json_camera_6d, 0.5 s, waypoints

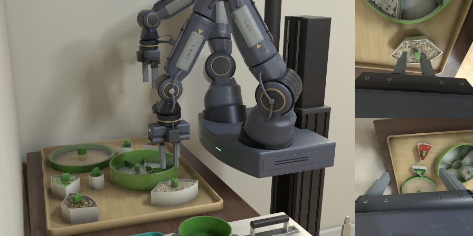R -100 -132 1609, 0 96 28, 33 26 -91, 110. L -23 130 1272, 1 96 28, 94 -10 32, 28. Base. Camera 595, -1 -96 -28
{"right": {"position": [-0.100, -0.132, 1.609], "rotation": [0.944, -0.096, 0.317, 0.331, 0.261, -0.907], "gripper": 0.110}, "left": {"position": [-0.023, 0.130, 1.272], "rotation": [-0.340, -0.261, 0.903, 0.940, -0.103, 0.324], "gripper": 0.028}, "base": [0.000, 0.000, 0.000]}

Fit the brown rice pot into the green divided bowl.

{"right": {"position": [-0.099, -0.132, 1.609], "rotation": [0.944, -0.096, 0.317, 0.331, 0.261, -0.907], "gripper": 0.110}, "left": {"position": [-0.009, 0.148, 1.262], "rotation": [-0.500, -0.238, 0.833, 0.866, -0.148, 0.477], "gripper": 0.028}, "base": [0.000, 0.000, 0.000]}
